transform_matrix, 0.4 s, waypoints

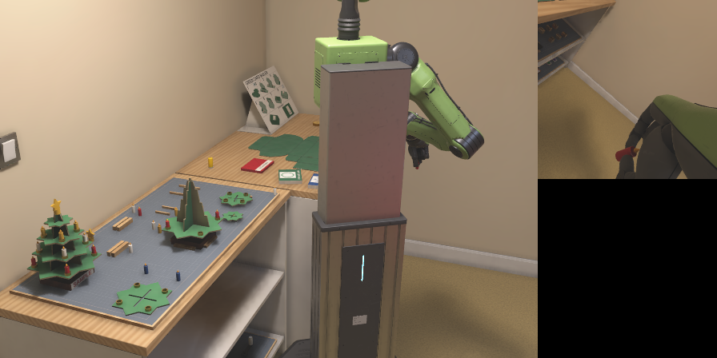R 328 -395 117, -18 -15 -97, 77 -63 -4, 2, tips 17 34 107, 19 56 108, 7 45 64, -10 42 58. Base. Camera -1647 566 949, 91 -17 -38, -19 -98 -1
matrix: 0.611 0.772 -0.175 0.328 0.758 -0.634 -0.153 -0.395 -0.229 -0.039 -0.973 0.117; gripper: 0.002; thumb: 0.017 0.034 0.107; index: 0.019 0.056 0.108; middle: 0.007 0.045 0.064; ring: -0.010 0.042 0.058
base: 0.000 0.000 0.000

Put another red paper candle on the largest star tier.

matrix: 0.611 0.772 -0.175 0.328 0.757 -0.635 -0.154 -0.394 -0.229 -0.038 -0.973 0.118; gripper: 0.000; thumb: 0.017 0.035 0.106; index: 0.019 0.052 0.106
base: 0.000 0.000 0.124
